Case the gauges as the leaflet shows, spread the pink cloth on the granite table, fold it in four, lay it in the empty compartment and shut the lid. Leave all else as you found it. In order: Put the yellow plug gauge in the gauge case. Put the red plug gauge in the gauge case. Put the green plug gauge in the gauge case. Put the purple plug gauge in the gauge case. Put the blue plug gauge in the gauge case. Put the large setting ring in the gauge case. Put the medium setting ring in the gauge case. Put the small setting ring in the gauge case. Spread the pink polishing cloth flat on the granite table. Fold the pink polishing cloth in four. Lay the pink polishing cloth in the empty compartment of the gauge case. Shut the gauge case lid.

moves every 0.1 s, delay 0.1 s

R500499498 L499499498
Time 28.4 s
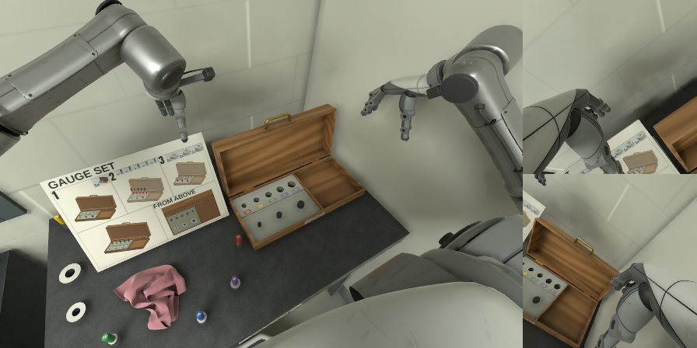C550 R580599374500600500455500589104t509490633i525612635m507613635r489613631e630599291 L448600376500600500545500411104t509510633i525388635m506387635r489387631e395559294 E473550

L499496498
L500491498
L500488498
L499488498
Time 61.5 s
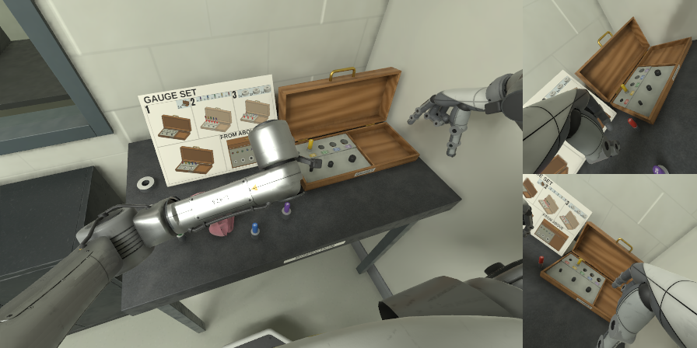C551 R602599359500600499470501595074t509490633i517612634m507547580r489543572e638598269 L515627358501600505481505402010t516468634i517431636m507453580r489456571e432609296 E482550

hold
hold
hold
hold
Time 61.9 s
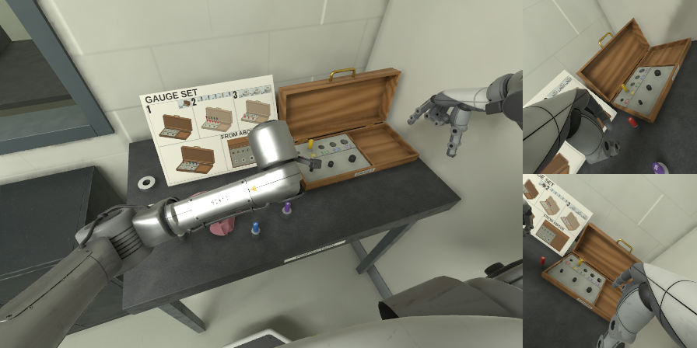C551 R602598359500600500470500595074t509490633i517612634m507547580r489543572e638598270 L516627358502600506481506402010t516468634i517431636m507453580r489456571e433609298 E482550

hold
hold
hold
hold
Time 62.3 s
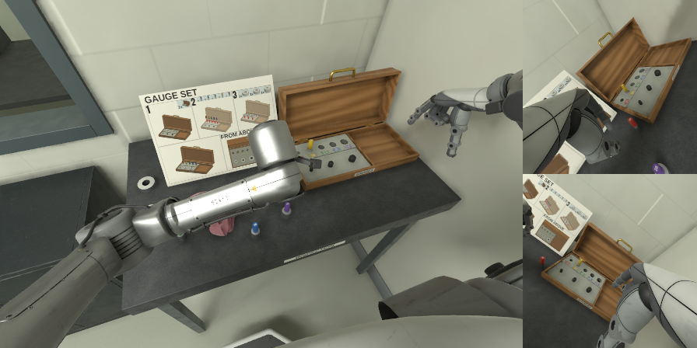C551 R602598359500600500470500595074t509490633i517612634m507547580r489543572e638598270 L515627358502600506481506402010t516468634i517431636m507453580r489456571e433609297 E482550

hold
hold
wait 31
R490504500t500503501i499493502 L489494497
R480510502t501507501i499490502 L478489495e482497500
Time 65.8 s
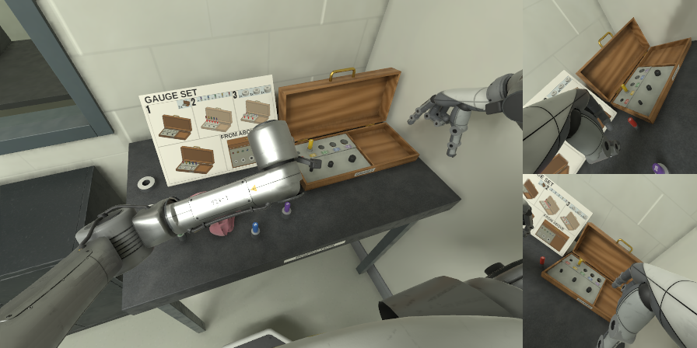C551 R602599359500600500470500595074t509490633i517612634m507547580r489543572e638598270 L515627358502600505481506402010t516468634i517431636m507453580r489456571e433609297 E482550

R467515505t502510501i500487501 L464488491e467494498
R458520507501500500500t502511500i500489500 L453490487e459497493
R454523507t501509500i500490500 L448494483499499500500e457503485
R455524507t502509500i500491500 L448496481
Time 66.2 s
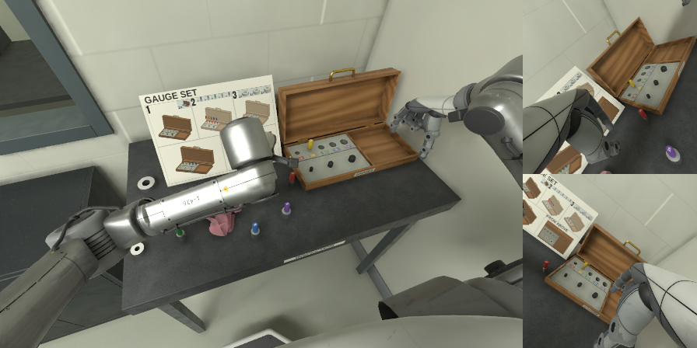C551 R589606362500600500470500595056t510500634i516598636m507547580r489543572e635602274 L501623355502600506481506402010t516468634i517431636m507453580r489456571e419608295 E482550

R456524507t501509500i500490500 L449498480
R456524507502500501500t502510500i500489500 L449499481
R454524507t502509500i500489500e473524520 L448499481499499501500
R454524507t501509500i500489500e470524521 L447498480
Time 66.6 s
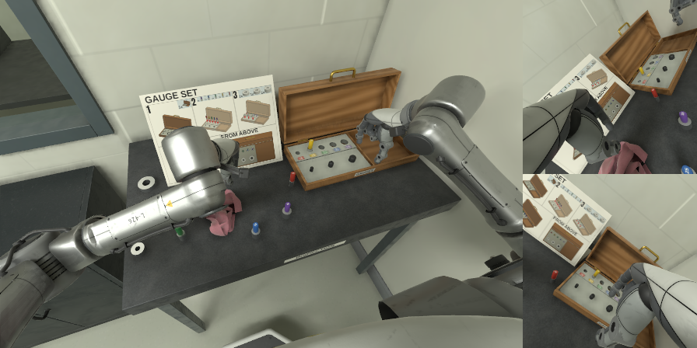C551 R570617366500600501470499595039t512512634i516586636m507547580r489543572e628609283 L479622347502600506482506402010t516468634i517431636m507453580r489456571e400611285 E482550

R454523508t501508500i500489500 L447499481
R455523508t501507500i500494500 L448499481499499500500e458492465
R455524507t501508500i500495500 L448499480
R456524507502500501500t502509500 L448498480
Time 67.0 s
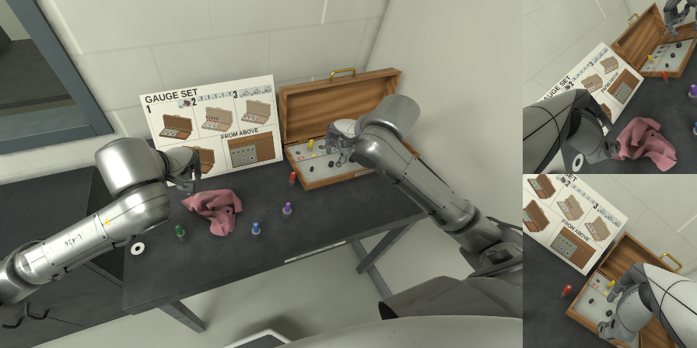C551 R550628370500600501470499595023t514522634i516573636m507547580r489543572e615618292 L457621339502600505483506402010t516468634i517431636m507453580r489456571e382609270 E482550

R456524507t500509498i501487497m500500499r500500499 L448498480499499501500
R459523507t500500499i500499500m500499500 L449499480
R471521505t500501500m500500501 L449499481
R486518501501500500500i499506501m500500501 L449499481500499500500
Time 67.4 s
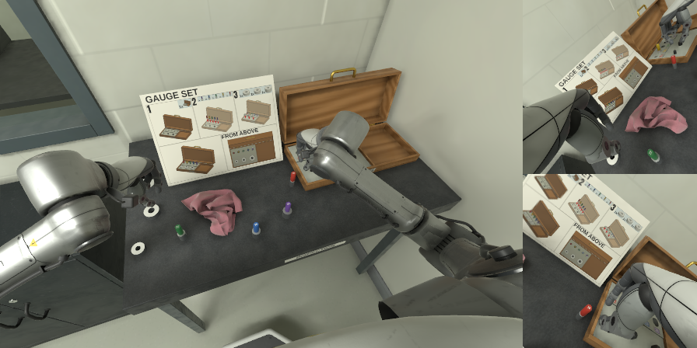C551 R531638374499600502470497595009t515531633i517565634m507547580r489543571e601626298 L434621331501600505484505401010t516468634i517431636m507453580r489456571e366604250 E482550

R496511499r500500501 L449498481
L450498480
L450498481499499501500
R501499500 L449498482
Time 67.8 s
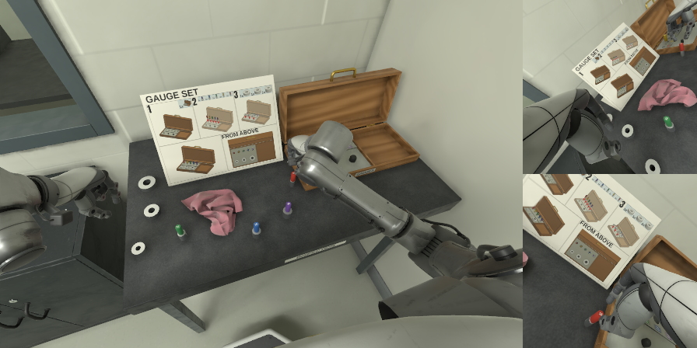C551 R527644375499600503470497595012t515530634i516570635m507547581r489543571e598628297 L411620324501600505485505401010t516468634i517431636m507453580r489456571e355593227 E482550

L449499482500499500500
L449499481500499500500
L450498480
L451498480t500499500i500502500
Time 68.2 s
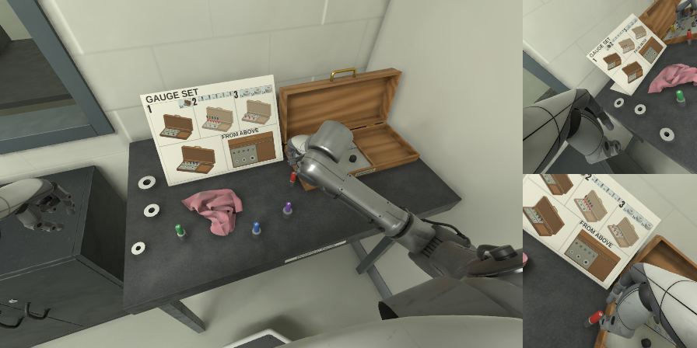C551 R527644375499600503470497595012t515530634i516570635m507547581r489543572e598628297 L389620316501600504486504401010t516468634i517431636m507453580r489456571e349577207 E482550

L453499475499499500500t500496500i500506500
L457500470
L466501464500499501500t500496501i500506500
Re498500501 L475502461t500496501e510470468
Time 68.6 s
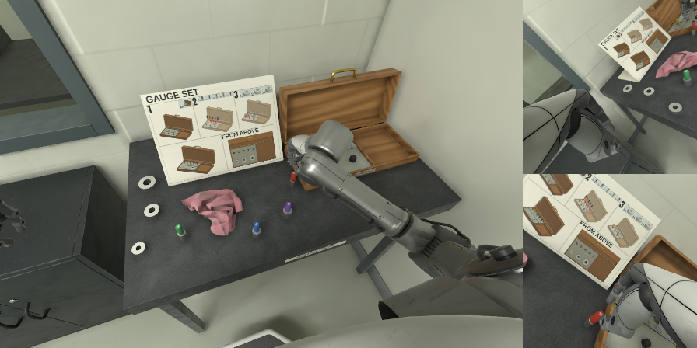C551 R527644375499600503470497595012t515530634i516570635m507547581r489543572e598628297 L368620306502600504486504401005t516465634i517435636m507453580r489456571e349557192 E482550

L484501465t500498500e511494471
L489502471t500497500e509502474
L494501482
Lt500499500
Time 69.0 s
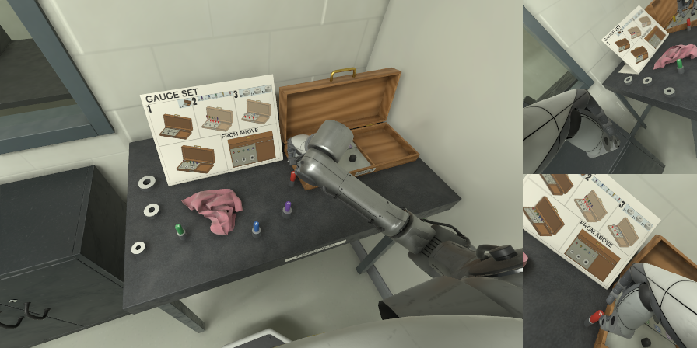C550 R527644375499600503470497595012t515530634i516570635m507547581r489543572e598629297 L359621291501600505487505401000t516462635i517439636m507453580r489456571e354550179 E482550

hold
hold
hold
hold
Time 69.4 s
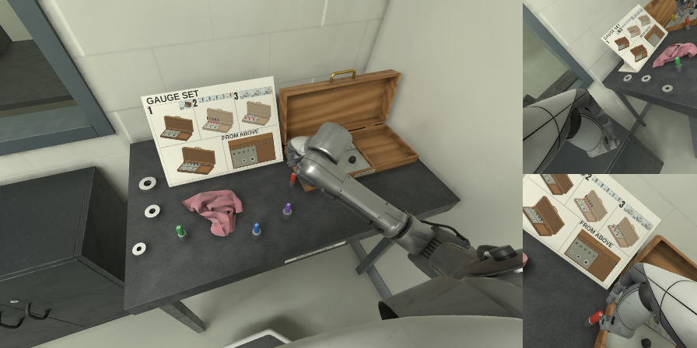C551 R527645375499600503470497595012t515530634i516570635m507547581r489543572e598629296 L358623290501600504487504401000t517461635i517439636m507453580r489456571e354551178 E482550

L502499498
R502498498 L503499498
hold
hold
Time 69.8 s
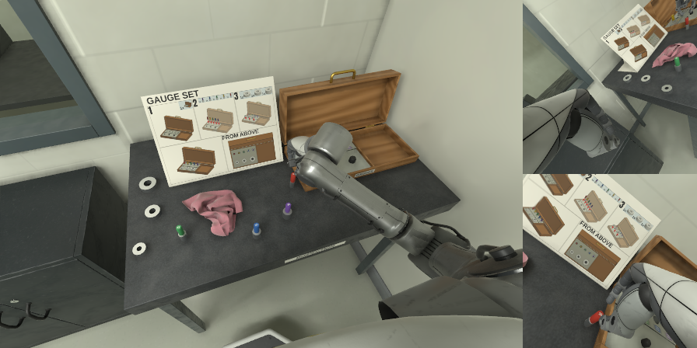C550 R527645375499600503470497595012t515530634i516570635m507547581r489543572e598629297 L358623290501600504487504401000t517461635i517439636m507453580r489456571e354551178 E482550

R502501499
R502507500
R502513501
R502517500
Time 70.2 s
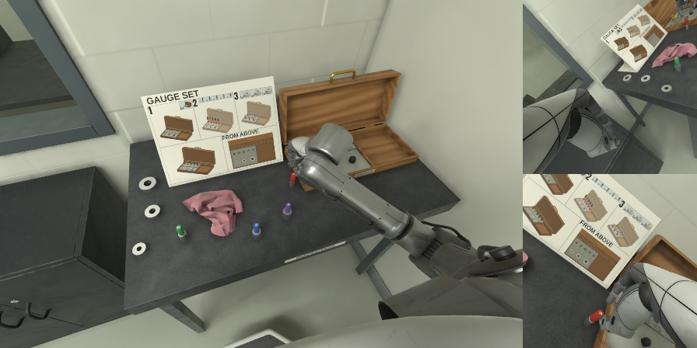C550 R528646375499600503470497595012t515530634i516570635m507547581r489543572e598629296 L359623290501600504487504401000t517461635i517439636m507453580r489456571e354551178 E482550

R501518500
R501517500
R501514499
R501508499
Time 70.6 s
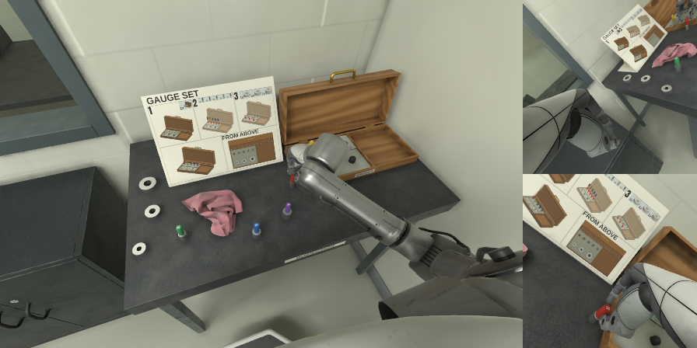C550 R528654376499600503470497595012t515530634i516570635m507547581r489543572e598631293 L359623290501600504487504401000t517461635i517439636m507453580r489456571e354551178 E482550

hold
R501499499
Rt500501500i500499500
Rt501504500i501495500
hold
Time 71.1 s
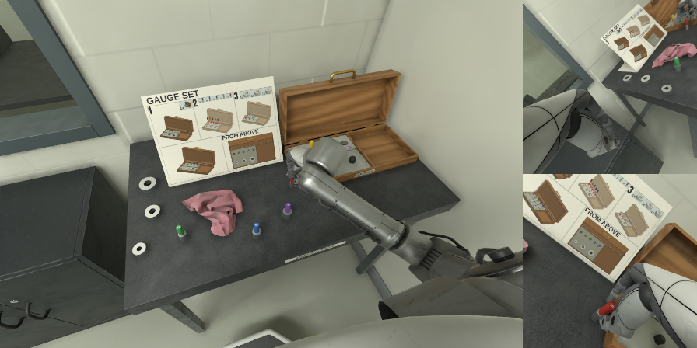C550 R528656375499600503470497595011t515531634i516570635m507547581r489543572e598632292 L359623290501600504487504401000t517461635i517439636m507453580r489456571e354551178 E482550

Rt500504500i500495500
Rt501503500i500495500
Rt500503500i500495500
Rt500502499i500497499
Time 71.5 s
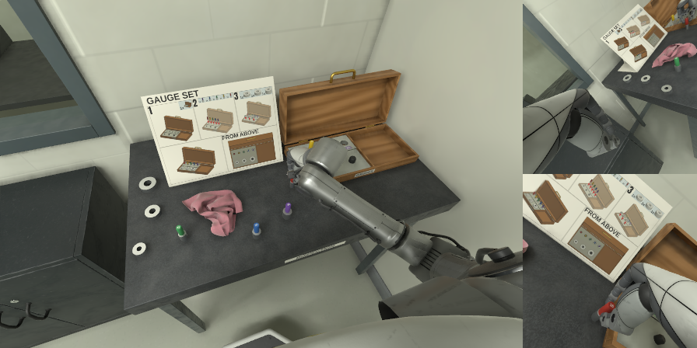C550 R528656375499600503470497595005t516535634i517564636m507547581r489543572e598632292 L359623290501600504487504401000t517461635i517439636m507453580r489456571e354551178 E482550

Rt500509498i501492497m500500497r500501498
Rt501515495i502486494r500500497
Rt502517494i503485494m500500496r500500497
Rt502517494i503484494m500500497r500500497
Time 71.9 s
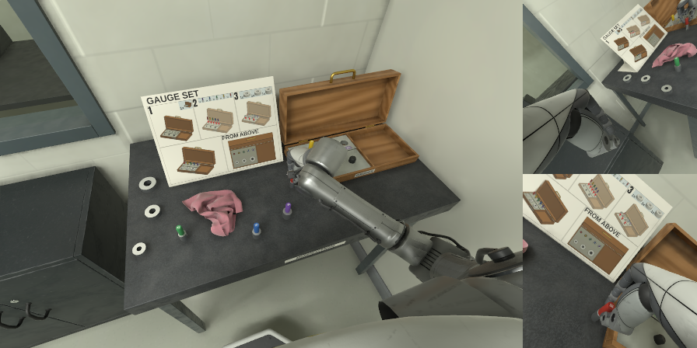C550 R528656375499600503470497595003t516536634i517563635m507547578r489544569e598632292 L359623290501600504487504401000t517461635i517439636m507453580r489456571e354551178 E482550

Rt502517495m500500497r500500497
Rt501516495m500500497r500500497
Rt501516495m500500497r500500497
Rt501516495m500500497r500501497
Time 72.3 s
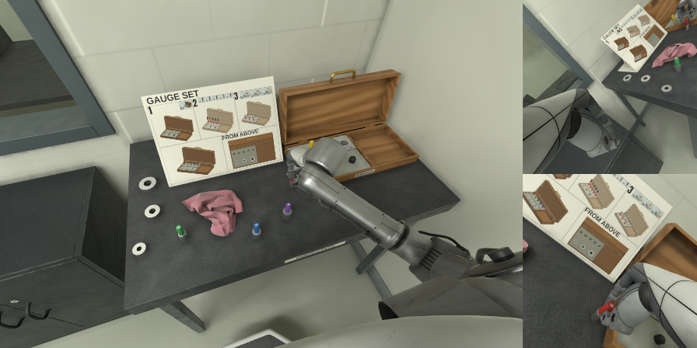C550 R528656375499600503470497595003t516536634i518563635m507548574r489544566e598632292 L359623290501600504487504401000t517461635i517439636m507453580r489456571e354551178 E482550

Rt501516495m500500497r500501497
Rt501516495m500500497r500501497
R501499500t501516495m500500497
Rt501516495m500500497r500501498
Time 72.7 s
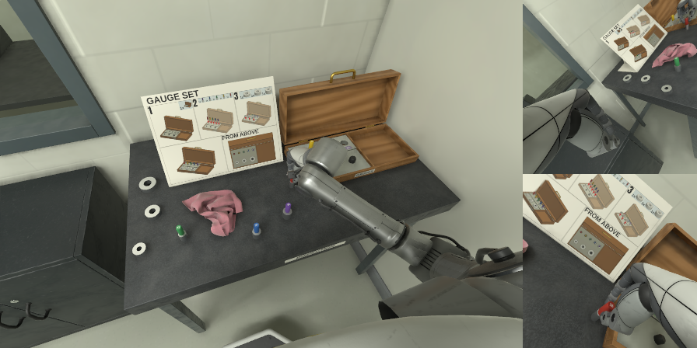C550 R528656375499600503470497595003t516536634i518563635m507548571r489545562e598632292 L359623290501600504487504401000t517461635i517439636m507453580r489456571e354551178 E482550

Rt501516495m500501498
Rt501516495m500501498r500502499
Rt501516495
Rt501516495
R501494500t501516495
R501484502t501516495
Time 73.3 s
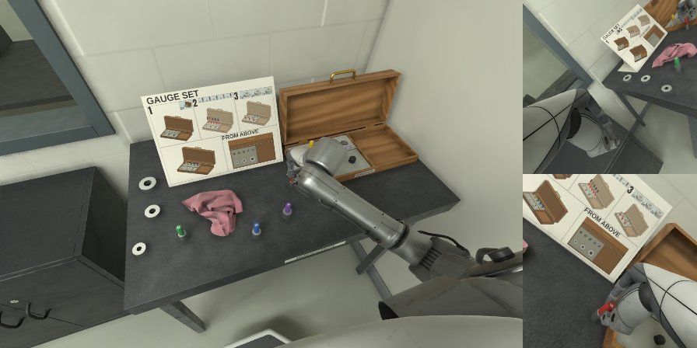C550 R528656375499600503470497595003t516536634i518563635m507549567r489547560e598632292 L359623290501600504487504401000t517461635i517439636m507453580r489456571e354551178 E482550

R502475511t501516495
R504472527t502516495
R508477541t502516495
R512484548t502516494
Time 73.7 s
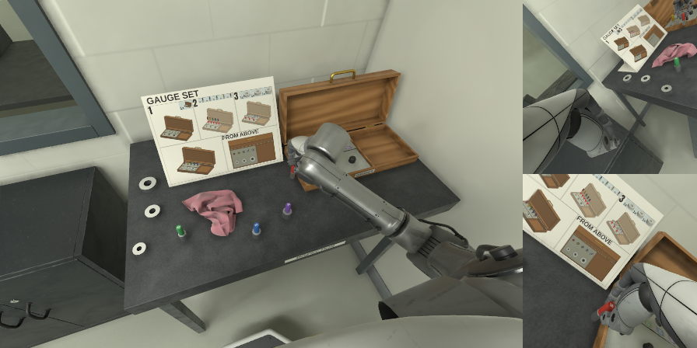C550 R528647382499600503470497595003t516536634i518563635m507549567r489547560e597628299 L359623290501600504487504401000t517461635i517439636m507453580r489456571e354551178 E482550

R516490549t502516495
R517494547t502516495
R514501537501500501500t502516495
R508511520t502516495
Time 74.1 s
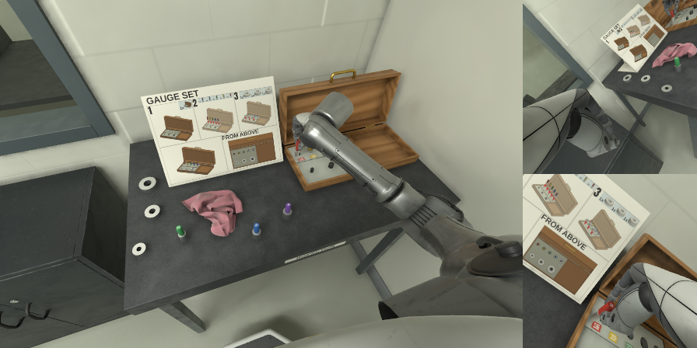C551 R534642402499600502470498595003t516536634i518563635m507549567r489547560e595620312 L359623289501600504487504401000t517461635i517439636m507453580r489456571e355551177 E482550

R504513507t502516495
R502507500
R501502499
hold
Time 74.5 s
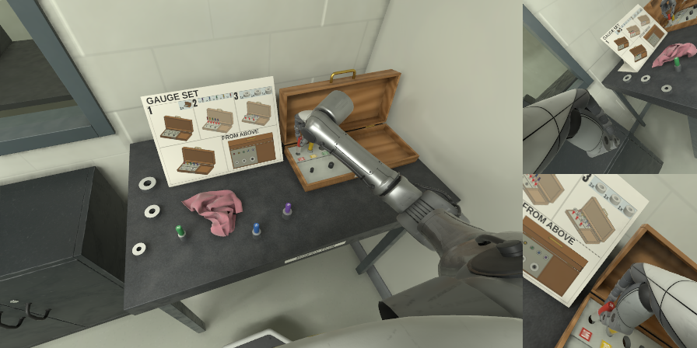C551 R536646408499600503470497595003t516536634i518563635m507549567r489547560e594619313 L359623289501600504487504401000t517461635i517439636m507453580r489456571e355551177 E482550

hold
R501502498501500500500
R501504497502500499500
R501505498
